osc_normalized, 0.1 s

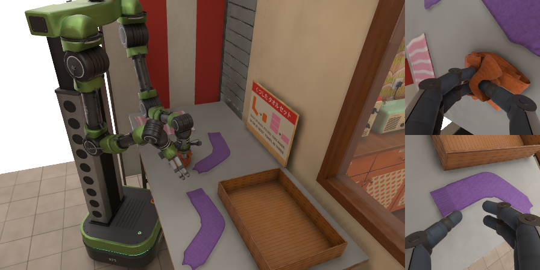R 470 -278 929, 61 -21 -77, 21 -89 41, 28, tips 0 -23 146, 12 22 147, -12 22 147. L 411 -30 861, -10 64 -76, 15 -75 -64, 0, tips 0 11 143, 12 -4 145, -12 -3 146. Base. Camera 688 -1144 1713, -14 82 -55, 98 19 4

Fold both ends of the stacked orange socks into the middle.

[0.000, 0.000, 0.000, 0.000, 0.000, 0.000, 0.55, 0.000, 0.000, 0.000, 0.000, 0.000, 0.000, 0.000, 0.000, 0.000, 0.007, -0.012, -0.021, 0.014, 0.008, -0.004, 1.00, 0.000, 0.000, 0.000, 0.000, 0.000, 0.000, 0.000, 0.000, 0.000, 0.000, 0.000, 0.000]
